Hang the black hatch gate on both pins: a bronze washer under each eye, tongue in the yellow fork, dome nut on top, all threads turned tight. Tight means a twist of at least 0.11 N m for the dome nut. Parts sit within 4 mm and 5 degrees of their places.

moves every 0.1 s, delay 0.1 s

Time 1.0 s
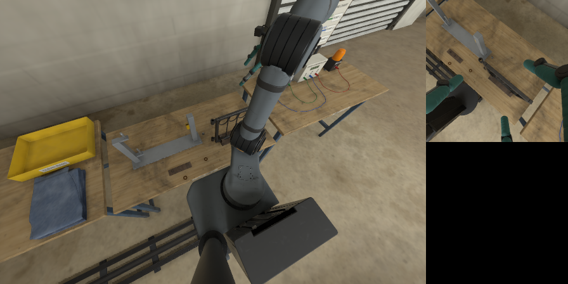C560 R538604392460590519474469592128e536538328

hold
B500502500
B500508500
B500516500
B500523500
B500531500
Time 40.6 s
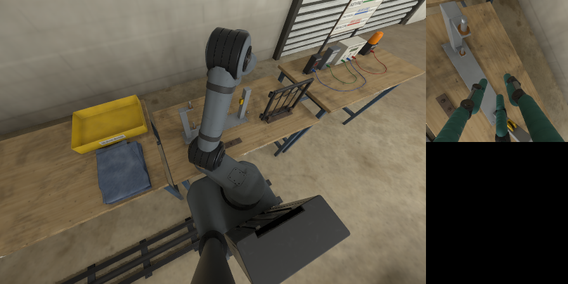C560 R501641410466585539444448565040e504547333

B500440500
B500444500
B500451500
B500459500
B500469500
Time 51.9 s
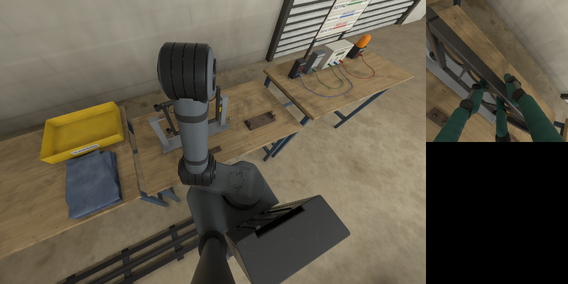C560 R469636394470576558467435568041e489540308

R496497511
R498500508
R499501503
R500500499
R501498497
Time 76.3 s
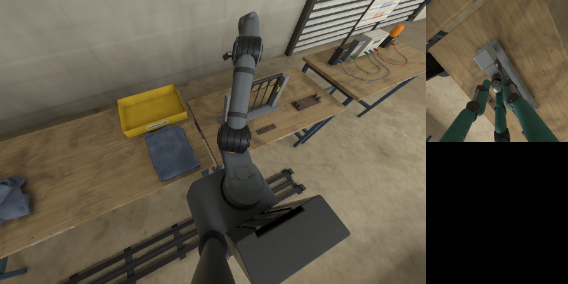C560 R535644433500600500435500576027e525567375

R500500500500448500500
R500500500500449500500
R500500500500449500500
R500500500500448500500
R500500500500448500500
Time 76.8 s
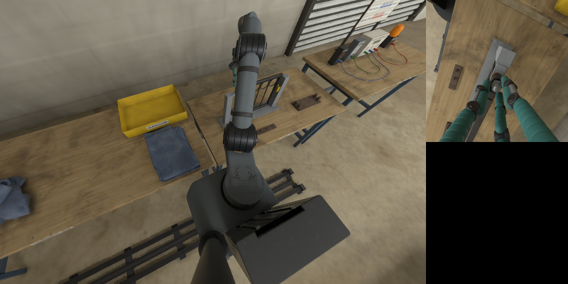C560 R535644433501600500401501487027e528565375

R500500500500448501500
R500500499500448500500
R500500499500448500500
R500499500500447500500
R500500500500448500500
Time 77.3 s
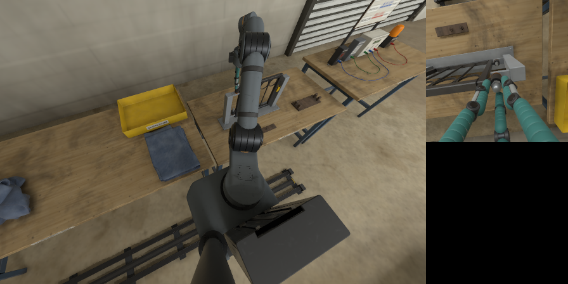C560 R535644433500600500458500409027e531564374

R500500500500451500483
R500500500500470500500
R500500500500488500500
hold
R500500500500503500500
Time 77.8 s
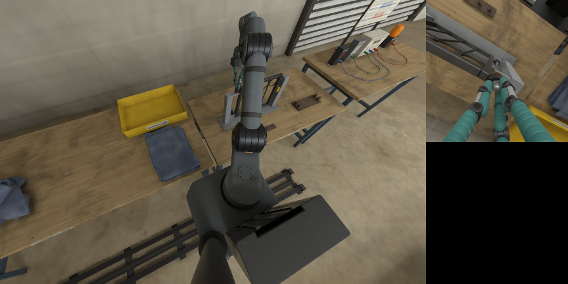C560 R535644433500600500516500401018e532564374

R500500500500522500500
R500500500500543500500
R500500500499552500500
R500500500499554500500
R500500500500554500500
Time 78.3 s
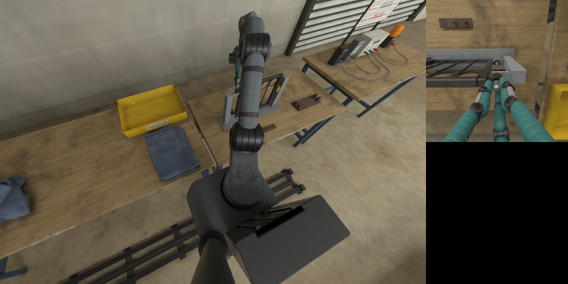C560 R535644433500600499453500412017e531564375

R500500500500553500500
R500500500500553500500
R500500500500554500500
R500500500500554500500
R500500500500554500500e492503500
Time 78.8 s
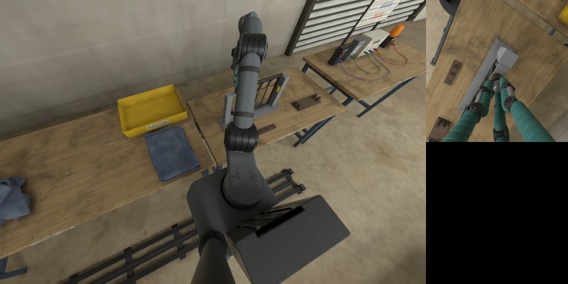C560 R535644433500600499400500495017e529565375

R500500500500553500500
R500500500500554500500
R500500500500554500500
R500500500500554500500
R500500500500553500500
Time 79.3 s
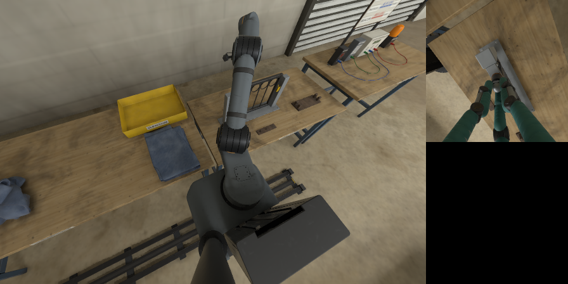C560 R535644433500600500436500577017e525567375

R500500500500553500500
R500500500500554500500
R500500500500553500500
R500500500500553500500
R500500500500553500500
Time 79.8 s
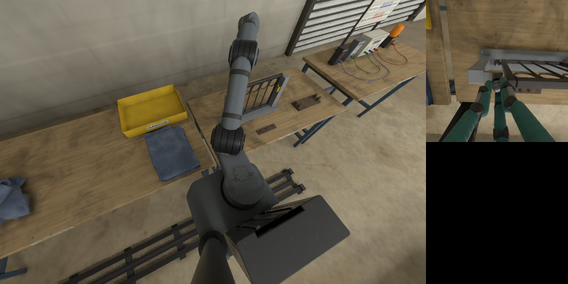C560 R535644433500600500533500594017e523569375

R500500500500554500500
R500500500500554500500e496512502
R500500500500554500500
R500500500500554500500
R500500500500554500500
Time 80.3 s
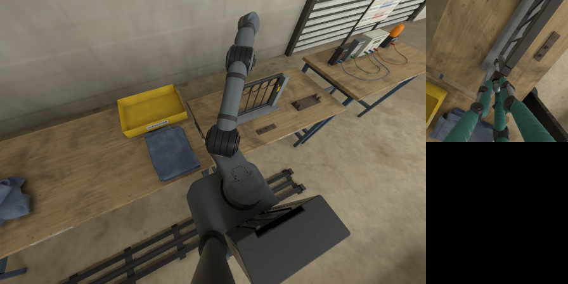C560 R535644433500600500599500511017e521574375

R500500500500550500500
R500500500500531500500
hold
hold
hold
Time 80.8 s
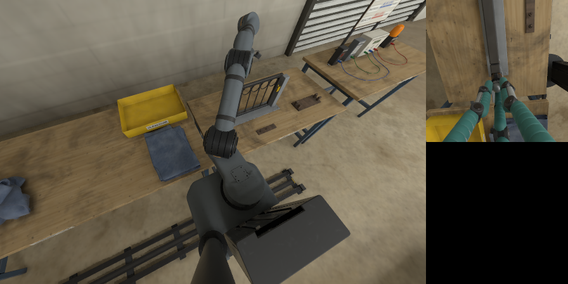C560 R535644433500600500589499454017e520577376

R500500500500500500510
R500500500500500500509
hold
hold
R500500500500488501500
R500500500500467500500
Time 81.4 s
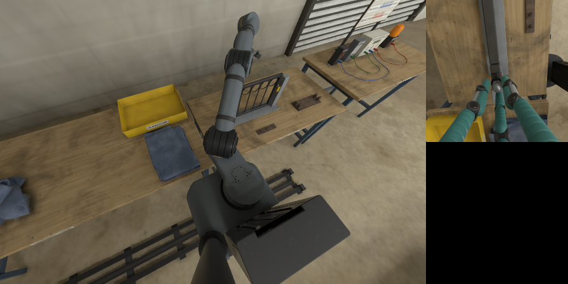C560 R535644433500600500589499454027e520577376

R500500500500453500500
R499500500500448500500
R500500500500448500500
R500499501501447500500
R501500500501448500500
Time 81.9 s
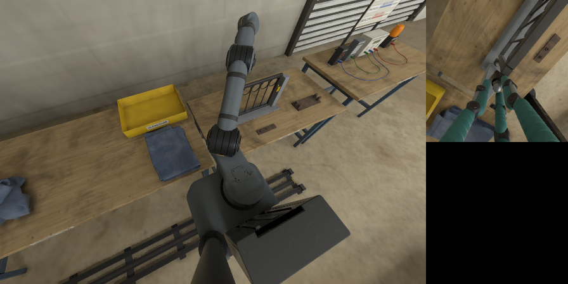C560 R534644433500600499594500535027e521573376

R500500500500448500500
R500500500500447500500
R500499500500447500500
R500499500500448500500
R500500500500448500500
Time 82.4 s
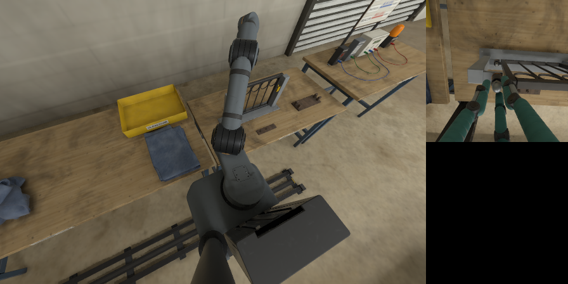C560 R535644433500600500521500598027e523569375

R500500500500448501500
R500500500500448501500
R500500500500448500500
R500500500500448500500
R500500500500448500500
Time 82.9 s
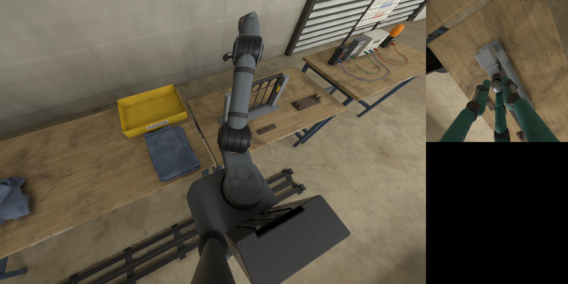C560 R535644433500600500437500577027e526566375

R500500500500448500500
R500500500500447500500
R500500500500448500500
R500500500500448500500
R500500500500448500500
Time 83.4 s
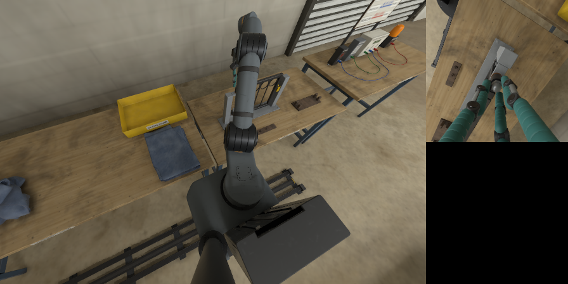C560 R535644433501600500402501478027e528564375

R500500499500448500500
R500500499500448500500
R500500500499448500500
R500500500499448500500
R500501500500460500483
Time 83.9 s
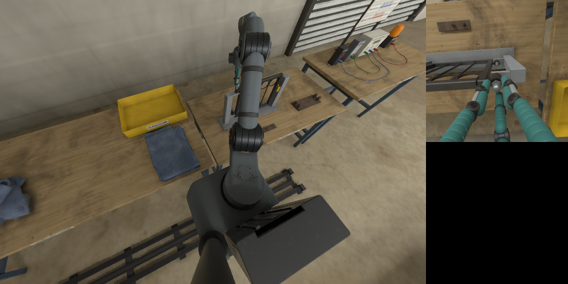C560 R535644433500600500466500406027e531564375

R500500500500480501500
R500499500500494500500
R500500500500498500500
R500500500500511500500
R500500500500534500500
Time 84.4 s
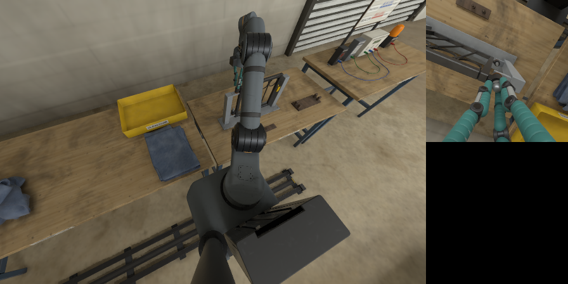C560 R535644433500600500504500400018e532564375

R500500500500549500500
R500500500500552500500
R500500500500552500500
R500500500500552500500
R500500500500552500500
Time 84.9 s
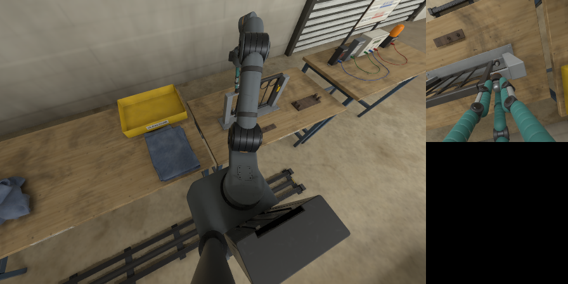C560 R535644433500600500429500430017e530564375

R500500500500552500500
R500500500500552500500
R500500500500552500500
R500500500500553500500e492504501
R500500500500553500500
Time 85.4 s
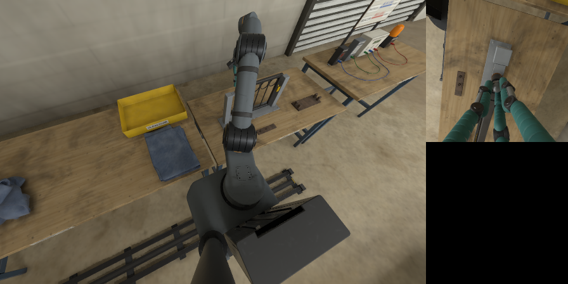C560 R535644433500600500403500522017e527565375

R500500500500553500500
R500500500500552500500
R500500500500553500500
R500500500500553500500
R500500500500552500500
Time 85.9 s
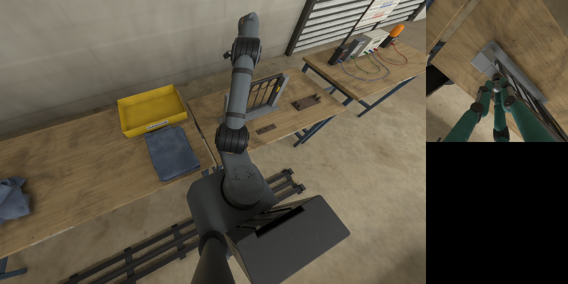C560 R535645433500600500468500595017e524568375

R500500500500553500500
R500500500500552500500
R500500500500552500500
R500500500500552500500
R500500500500553500500
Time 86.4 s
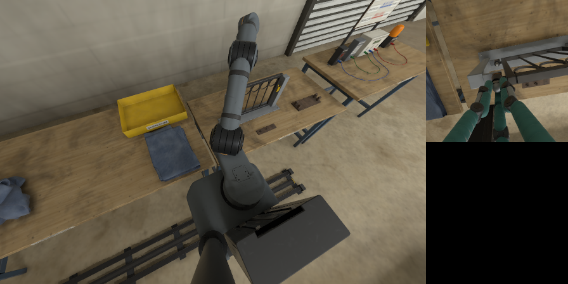C560 R535645433500600500562500579017e522571375

R500500500500553500500
R500500500500553500500e497512503
R500500500500552500500
R500500500500553500500
R500500500500540500500
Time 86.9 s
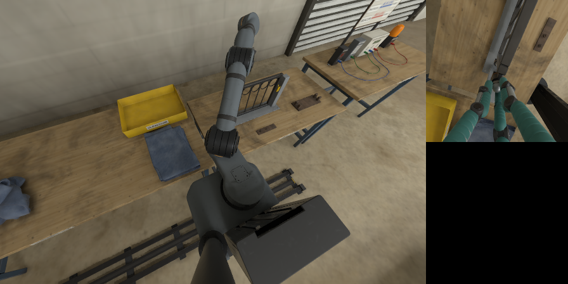C560 R535645433500600500599500489017e521576376

R500500500500518500500
hold
R500500500500501500500
hold
hold
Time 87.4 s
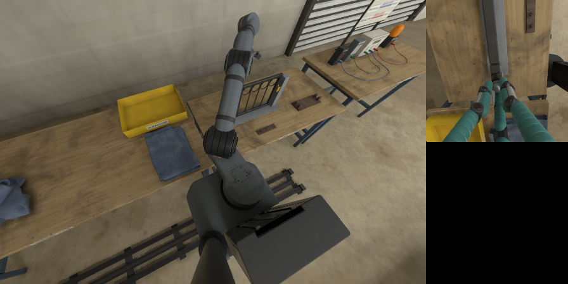C560 R535645433500600500589500454017e520577376

R500500500500499500510
R500500500500499500509
hold
hold
R500500500500488500500
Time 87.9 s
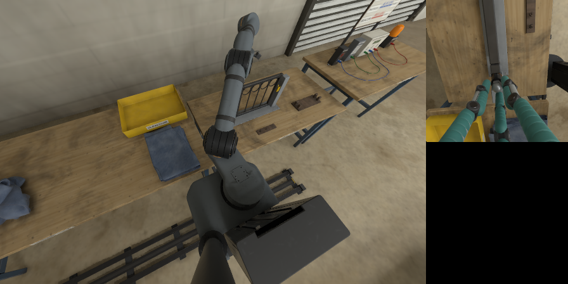C560 R535645433500600500589500454027e520577376

R500500500500467500500
R500500500500453500500
R500500501500449500500
R499500500500447500500
R500499500500447500500
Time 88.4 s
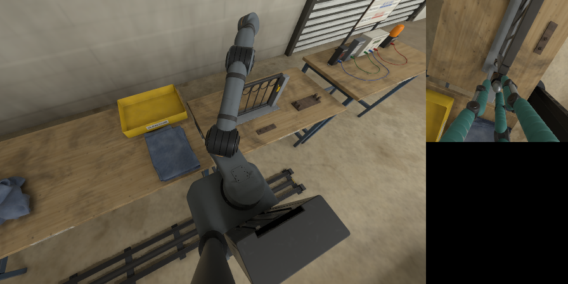C560 R535645433500600500599500515027e521574376

R500499500500448500500
R500500500500448500500
R500500500500448501500
R501500500500448501500
R501500500501448500500
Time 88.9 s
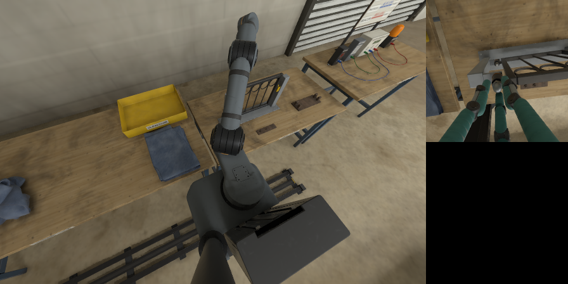C560 R534645433500600499540501592027e523570376

R500500500501447500500
R499499500500448500500
R500500500500448500500
R501500500500448500500
R500500500500448500500
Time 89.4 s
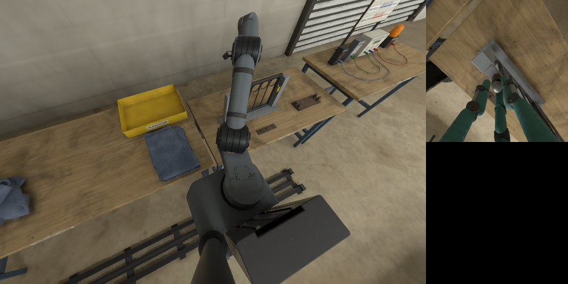C560 R535645433500600500444500583027e525566375

R499500500500448500500
R500500500500448500500
R501500500500448500500
R500500499499448500500
R500500500500448500500
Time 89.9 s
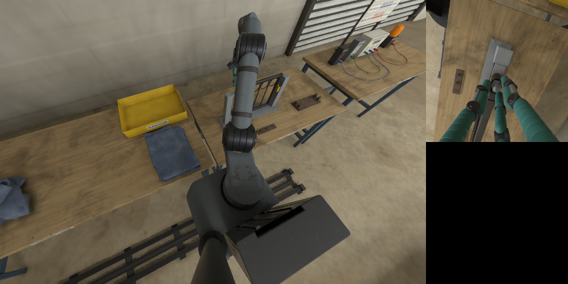C560 R535645433500600500400500498027e528564374

R500500500500448501500
R500500500500449500500
R500500500500448500500
R500500500500448500500
R500500500500447500500
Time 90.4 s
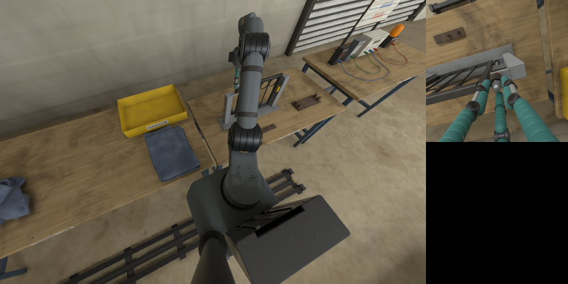C560 R534645433500600500447500415027e530564374

R500500500500459500483
R500500500500480500500
R500500500500494500500
hold
R500500500500511500500
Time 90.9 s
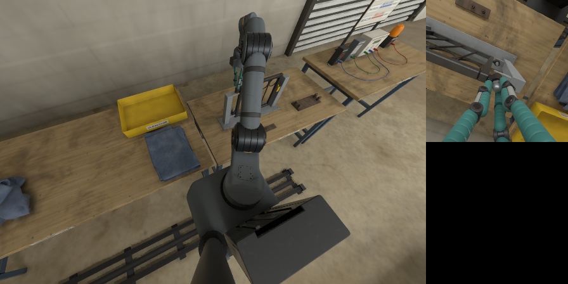C560 R535645433500600500504500400019e532564374

R500500500500533500500
R500500500500548500500
R500500500500552500500
R500500500500553500500
R500500500500552500500
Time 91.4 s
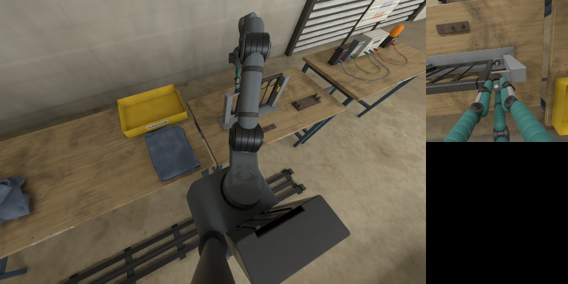C560 R535645433500600500444500417017e530564374

R500500500500552501500
R500500500500553501500
R500500500500552500500
R500500500500552500500
R500500500500552500500e492505502
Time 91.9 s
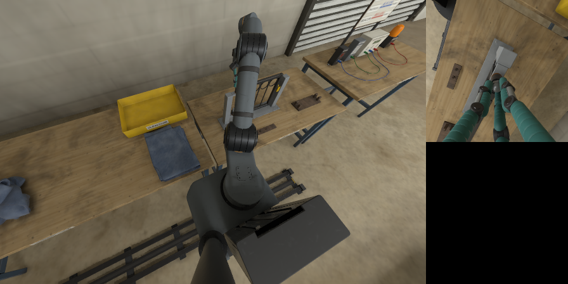C560 R535645433500600500400500503017e528564375

R500500500500553500500
R500500500500552500500
R500500500500553500500
R500500500500553500500
R500500500500553500500
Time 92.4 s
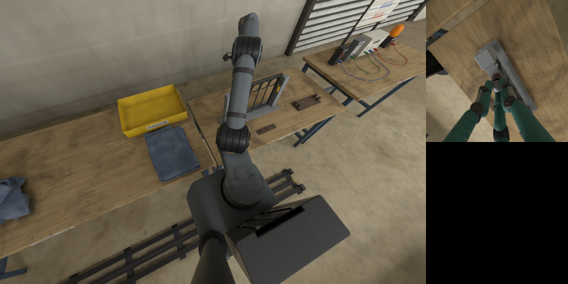C560 R535645433500600500448500586017e525567375

R500500500500552500500
R500500500500552500500
R500500500500552500500
R500500500500552500500
R500500500500552500500
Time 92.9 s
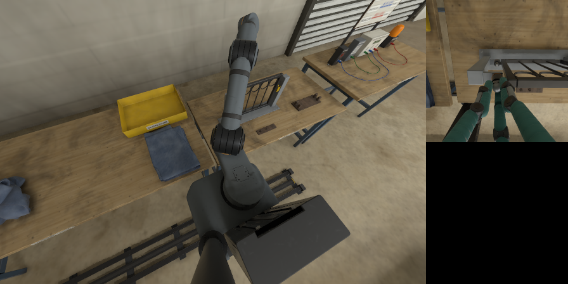C560 R535645433500600500545500589017e523570375

R500500500500553500500
R500500500500552500500
R500500500500552500500
R500500500500552500500
R500500500500553500500e497513502
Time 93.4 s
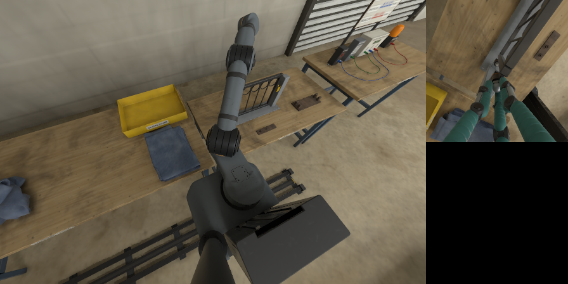C560 R535645433500600500599500510017e521574376

R500500500500540500500
R500500500500519500500
hold
hold
R500500500500500500510
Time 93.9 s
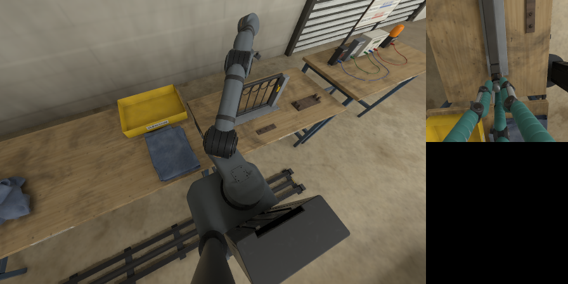C560 R535645433500600500589500454017e520578376

R500500500500500500509
hold
hold
R500500500500496500500
R500500500500477500500
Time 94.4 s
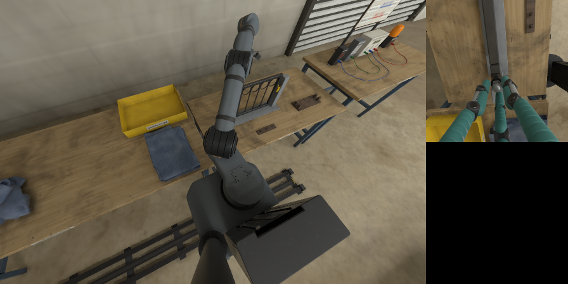C560 R535645433500600499589499454027e520578376

R500500500500458500500
R500500500500450500500
R500500500500448500500
R500500500500448501500
R500499500500447501500
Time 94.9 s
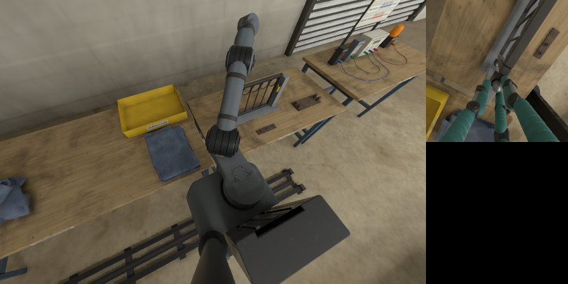C560 R535645433500600499597500525027e521574376

R500500500501447500500
R500500500501448500500
R499500500500448500500
R500500501500448500500
R501500500500448500500
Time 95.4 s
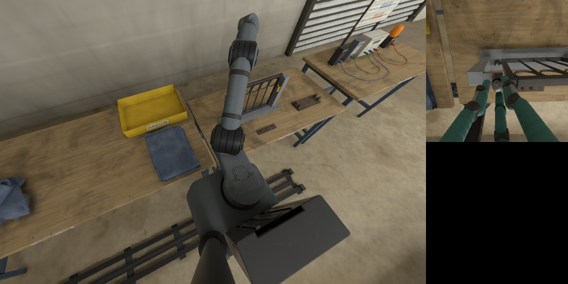C560 R535645433500600500530500595027e523569375

R500499500500448500500
R500499500500448500500
R500500500500448500500
R500500500500448501500
R500500500500448501500
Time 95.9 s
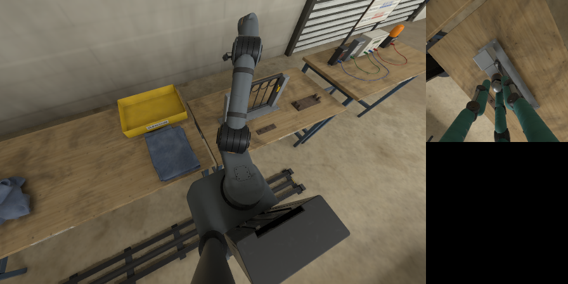C560 R535645433501600500436501577027e525566375

R500500500500448500500
R500500500500447500500
R500500500500447500500
R500500499500448500500
R500500499500448500500
